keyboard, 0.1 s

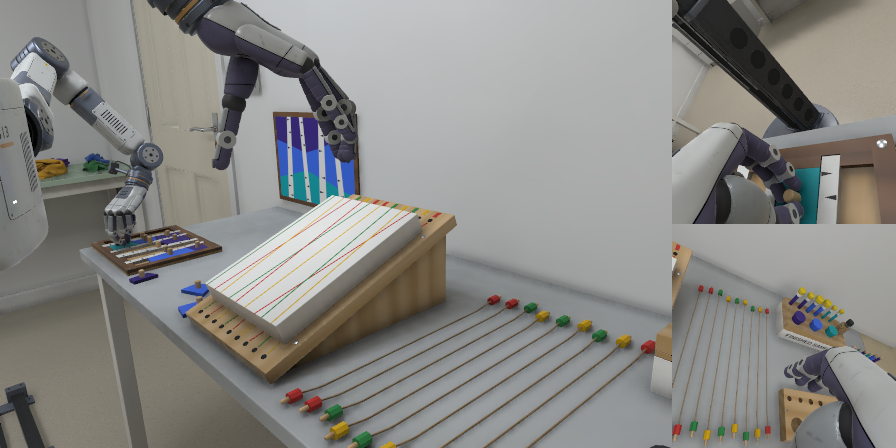R -56 66 511, 0 100 0, 97 0 24, 96, tips 15 -12 123, 21 106 124, 4 106 125, -13 107 122, -28 104 102. L -567 368 1288, -2 100 -1, 38 2 93, 6, tips 15 -36 124, 24 -58 126, 7 -56 125, -10 -41 64, -21 -40 57. Base. Camera 397, -1 27 96, 100 5 0

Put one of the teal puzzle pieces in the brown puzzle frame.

L> x1 index 0 -2 0 middle 1 -1 0
